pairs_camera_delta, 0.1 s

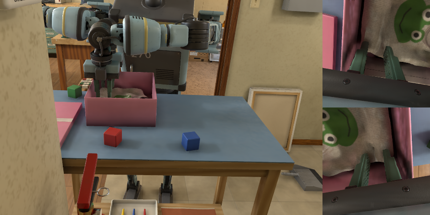R -207 -91 1032, -5 93 36, -100 -3 -8, 25. L -200 -43 927, -6 86 51, 100 2 7, 28. Base. Camera 434, 5 -90 -43

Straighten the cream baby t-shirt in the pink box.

R: position x=+1 y=-11 z=-5 rotation rx=+0.1 ry=+0.0 rz=+0.0 | L: position x=+1 y=-14 z=-6 rotation rx=+0.1 ry=+0.0 rz=+0.0 grip=+2 | base forward=+0 left=+0 turn_left=+0.0
